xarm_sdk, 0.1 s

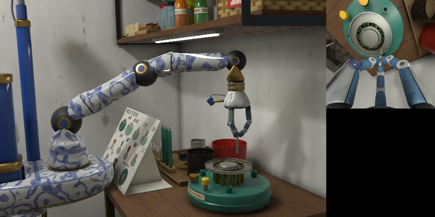R 603 -300 224, -1 -6 -100, 88 48 -3, 3, tips 0 -11 146, 8 4 146, -8 4 146. Base. Camera -107 -1376 500, 37 92 -14, 93 -38 -3
arm.set_servo_cartesian([602.7, -299.8, 223.7, -178.0, 2.7, 118.7])
arm.set_gripper_position(16)
arm.move_thumb(0.0, -10.5, 145.8)
arm.move_index(7.9, 3.8, 146.0)
arm.move_middle(-7.6, 4.3, 146.2)
base.move(0.0, 0.0, 0.0)

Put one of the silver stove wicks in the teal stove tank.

arm.set_servo_cartesian([598.9, -319.7, 212.4, -178.0, 3.0, 118.7])
arm.set_gripper_position(0)
arm.move_thumb(0.0, -0.3, 140.5)
arm.move_index(-3.5, -3.7, 138.9)
arm.move_middle(4.4, -3.4, 138.3)
